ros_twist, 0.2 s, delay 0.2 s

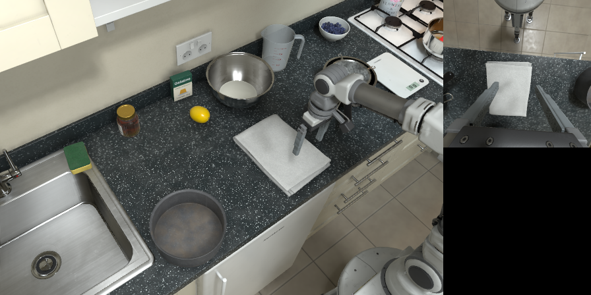R 449 30 190, 0 0 -100, 0 100 0, 80. Camera 76 655 1059, 46 -38 -80, -59 -81 5

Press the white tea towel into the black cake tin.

twist: {linear: {x: 0.001, y: 0.000, z: -0.028}, angular: {x: 0.00, y: 0.00, z: 0.00}}
gripper: {position: 0.080}
